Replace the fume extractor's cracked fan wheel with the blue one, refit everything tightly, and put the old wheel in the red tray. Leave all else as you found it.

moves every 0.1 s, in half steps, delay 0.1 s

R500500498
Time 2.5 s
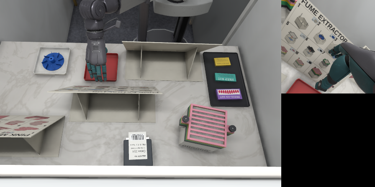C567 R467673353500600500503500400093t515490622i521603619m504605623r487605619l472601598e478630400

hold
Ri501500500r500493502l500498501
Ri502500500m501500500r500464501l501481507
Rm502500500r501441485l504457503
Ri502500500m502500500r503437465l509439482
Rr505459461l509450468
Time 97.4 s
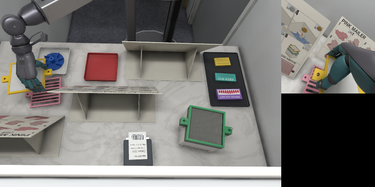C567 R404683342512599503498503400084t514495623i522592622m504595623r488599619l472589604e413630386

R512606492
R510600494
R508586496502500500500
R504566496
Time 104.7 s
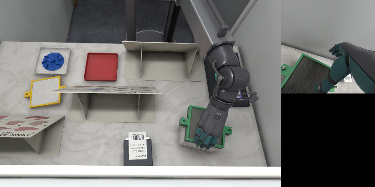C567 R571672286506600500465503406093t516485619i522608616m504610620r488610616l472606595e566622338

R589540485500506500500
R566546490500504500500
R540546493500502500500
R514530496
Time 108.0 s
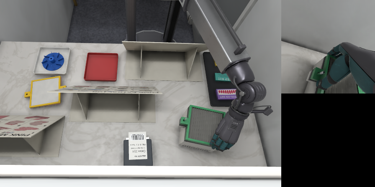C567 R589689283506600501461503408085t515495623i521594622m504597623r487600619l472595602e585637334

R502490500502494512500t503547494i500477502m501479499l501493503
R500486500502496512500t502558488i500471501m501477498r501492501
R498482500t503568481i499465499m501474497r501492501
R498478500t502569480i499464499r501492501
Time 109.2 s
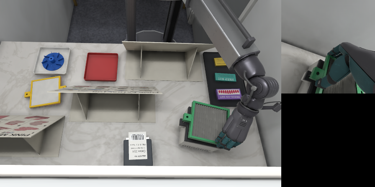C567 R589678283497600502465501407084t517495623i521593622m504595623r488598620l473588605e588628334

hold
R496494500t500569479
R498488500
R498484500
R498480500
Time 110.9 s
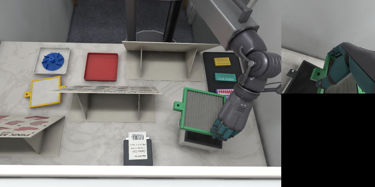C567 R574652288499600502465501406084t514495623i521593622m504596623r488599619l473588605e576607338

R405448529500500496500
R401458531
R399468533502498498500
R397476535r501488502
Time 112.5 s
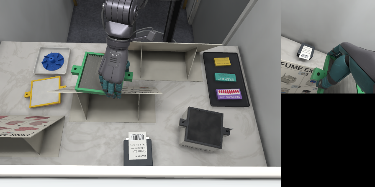C567 R486641320505600502471503404084t514495623i521593622m504596623r488599619l473588605e498596369

R397504539500498500500
R397504537
R397506537502498500500
R399506537502498500500
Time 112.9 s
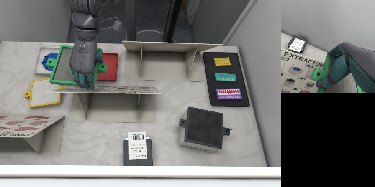C567 R464642328506600501473503404084t514495623i521593622m504596623r488599619l473588605e478597376

R399506537500498500500
R397510537500496500500t505568480r500488502
R397516533500496500500
R399522531502496500500
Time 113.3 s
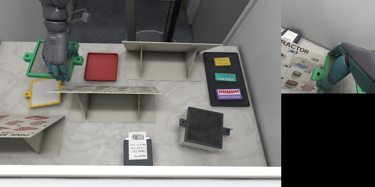C567 R441644336507600501476503403084t515495623i521593622m504595623r488599620l473588605e458599383

R401530527502494498500
R403544521500490498500
R414558513500488498500
R428576504500488498500
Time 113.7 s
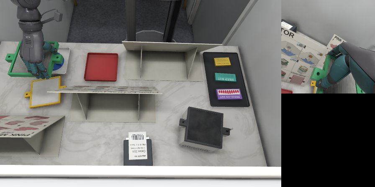C567 R420652342509600502482504402084t516495623i521593622m504595623r487598620l472588605e436604387

R444590496502488498500
R460600493502490498500
R472602491500492498500
R480606493500494498500
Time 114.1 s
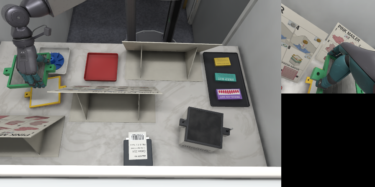C567 R409672342512599504490505401084t516495623i521593622m504595623r487598620l473588605e421620386

R486608496500496500500
R492604498
R496598498500498500500
R500584498
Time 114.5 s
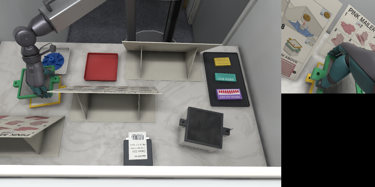C567 R406695341512599504493505400084t516495623i521593622m504595623r487598620l473588605e416641384

R500568498
R502536500
hold
Rt502568480i500464499r501490501
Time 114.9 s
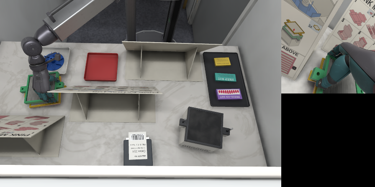C567 R406707341513599504494505400084t516495623i521593622m504595623r487598620l473588605e415653384

R502498498
hold
hold
R502498498r500488502
R504498498
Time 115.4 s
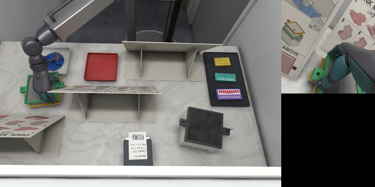C567 R406707341513599504494505400084t515495623i522593622m504595623r488599619l473588605e416653384

hold
R502500498
hold
hold
R500510500
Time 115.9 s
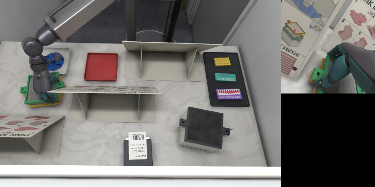C567 R406707341513599504494505400084t515495623i522593622m504595623r488599620l473588605e416653384

R500522498500498502500
R500524498
R502518498
R502510500500500502500
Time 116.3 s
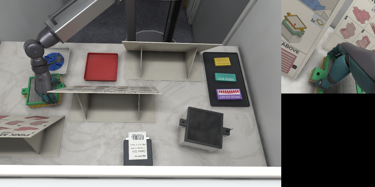C567 R406712341512599504495504400084t515495623i522593622m504595623r488599620l473588605e416657384

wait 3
R500500498t500537498i499482502m500486500r500494501
Rt501500500i500499500m500499500r501500500
Rt500499500i501500500m500501500r500501500l500501500
Ri501500500
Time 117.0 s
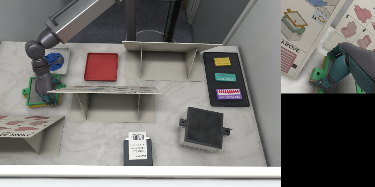C567 R406713341511599504494504400086t516494623i521594622m504596623r488599620l473588605e416658384

Rt499501500i500501500m500501500r500501500l500502499
Rt499501500i500501500m500501500r500502500
R502496498t499496498i500505499m500505500r500505500l500505498
R502490498t500490494i500513495m500512497r500509497l500509496
R502464494t499488493i499514494r500508497l500509496
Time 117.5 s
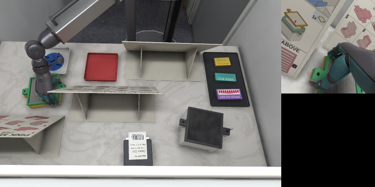C567 R406712341511599504494504400091t515491622i522596621m504598623r488602620l472590604e416658384

R502434488t498493496i499509496l500509495
R507414478500502500500t500499499m500503499l499509494
R509404468500504500500t501502502
R511402458500504502500
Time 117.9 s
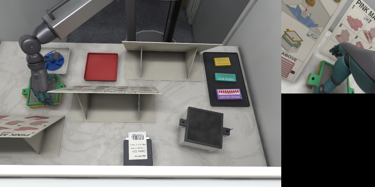C567 R407700338511599504494504400093t514481617i521609617m504609620r488610617l472602598e417647382

R513404454500504502500t503502502
R515404454500504500500t500503501
R521404455500504500500t499502501
R533410453500504502500
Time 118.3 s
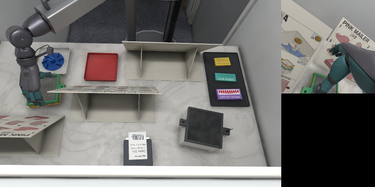C567 R409678329511599503491504401093t517484619i521609616m504610620r488610617l471606596e420628374

R547416453500504502500
R563426454500504502500
R573438456498504500500
R583450461500504500500
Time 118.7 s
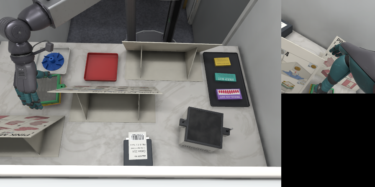C567 R419660319509600503488504401093t515485619i521609616m504610620r488610617l471606596e430612365

R593458463500504500500
R599470465
R601476469500502502500
R603482471500502502500
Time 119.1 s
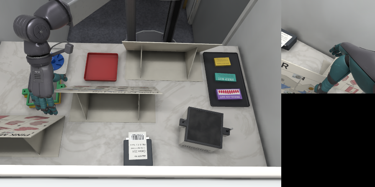C567 R438651311509600503485504401093t515485619i521609616m504610620r488610617l471606596e447604359

R603486473498502500500
R603488471500504500500
R605488471
R603492473500502500500
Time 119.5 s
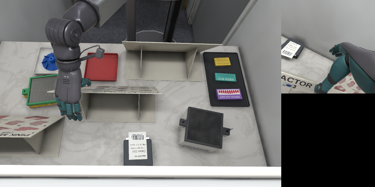C567 R461648305508600502482504402093t515485619i521609616m504610620r488610617l471606596e468602355

R605498475498502500500
R605504475498504500500
R605508477500504500500
R603512479500504500500
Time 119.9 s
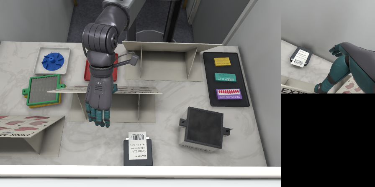C567 R483647300508600501480503402093t515485619i521609616m504610620r488610617l471606596e489601351

R603516479500504500500
R603520479500504500500
R603524481500506500500
R601528483500506500500
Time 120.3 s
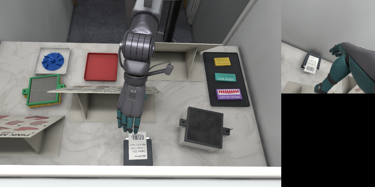C567 R506650296507600502477503403093t515485619i521609616m504610620r488610617l471606596e509604347

R599532483500504500500
R599534483500506500500
R599536483500506500500
R599536485500506500500
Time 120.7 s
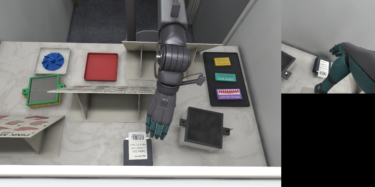C567 R528657292507600501472503404093t515485619i521609616m504610620r488610617l471606596e529610344

R599536485500504500500
R601534485500504500500
R599534485500506500500
R599536485498506500500
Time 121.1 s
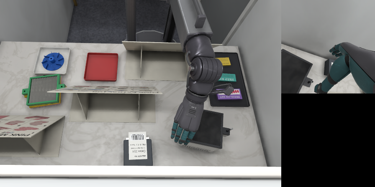C567 R550665289506600501468503405093t515485619i521609616m504610620r488610617l471606596e549617340

R597536485498506500500
R599536485500506500500
R597536483500506500500
R589546485500504500500
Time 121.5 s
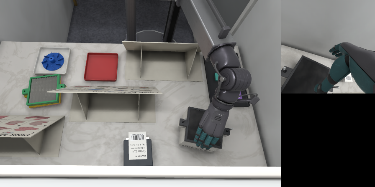C567 R572673286506600501464503407093t515485619i521609616m504610620r488610617l471606596e569623337

R574558488500504500500
R548562492
R522556497
R506534500
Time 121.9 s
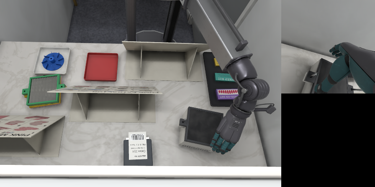C567 R588685283505600501461503408093t515485619i521609616m504610620r488610617l471606596e585634334

hold
hold
hold
hold
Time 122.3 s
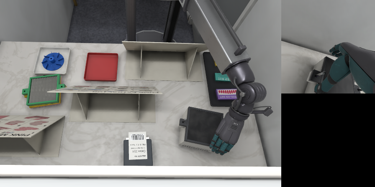C567 R589689283505600501461503408093t515485619i521609616m504610620r488610617l471606596e586638334

hold
R496498500
R494498500
hold
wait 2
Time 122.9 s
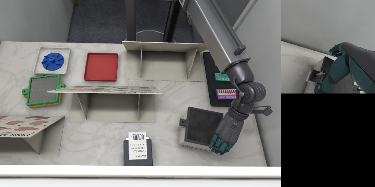C567 R589689283506600501461503408093t515485619i521609616m504610620r488610617l471606596e585637334

R498518500
R498534500
R498526500
hold
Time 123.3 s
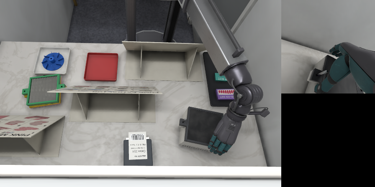C567 R589693283505600501461503408093t515485619i521609616m504610620r488610617l471606596e585641334

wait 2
Rt500504502i500495503m500497502r500498501l500494504
Rt500508503i500492504m500493503r500495503l500492505
Rt500511502i500490504m500490502r500491503l501490506
Rt500511501i500490503m500489501r500489502l501496502
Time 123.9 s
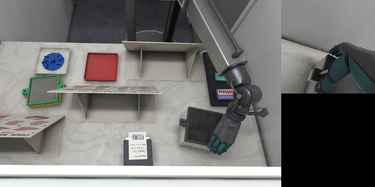C567 R589694283506600501461503408093t515487621i521605618m504607622r488608618l471601598e585642334

Rt500503500i500496501m500494500r500494500l500497501
Rt500494498i500496501m500495500r499500500l500498501
Rm500499500
Rt500528502i500496501m500493501r500495501
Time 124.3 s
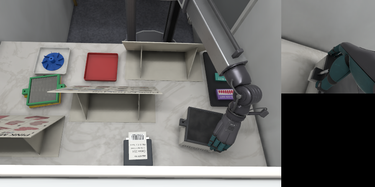C567 R589694283506600501461503408091t516492621i521597621m504598623r488601619l472596601e585642334

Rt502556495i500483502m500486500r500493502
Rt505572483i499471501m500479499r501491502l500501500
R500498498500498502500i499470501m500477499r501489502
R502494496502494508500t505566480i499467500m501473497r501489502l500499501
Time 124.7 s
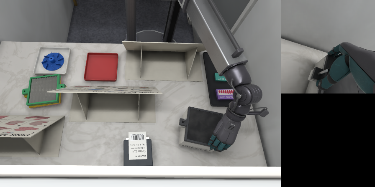C567 R589694284506600501461503408085t515496622i521595621m504597623r487601620l472595602e585641334

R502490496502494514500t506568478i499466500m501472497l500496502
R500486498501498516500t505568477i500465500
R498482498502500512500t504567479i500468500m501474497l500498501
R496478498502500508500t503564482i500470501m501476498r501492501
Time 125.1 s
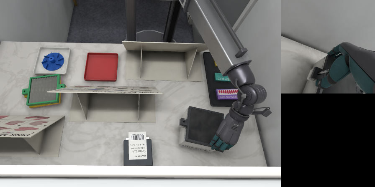C567 R589692283497600502464501407084t517496623i521594622m504596623r487600620l472592603e588640333

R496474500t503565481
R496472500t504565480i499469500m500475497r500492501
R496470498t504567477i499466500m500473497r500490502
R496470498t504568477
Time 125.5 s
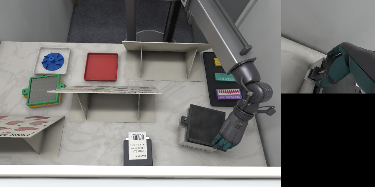C567 R589687284494600503465500407084t516497623i522595622m504597623r488600620l472591603e590636333

R496472498
R496472498
R496476498
hold
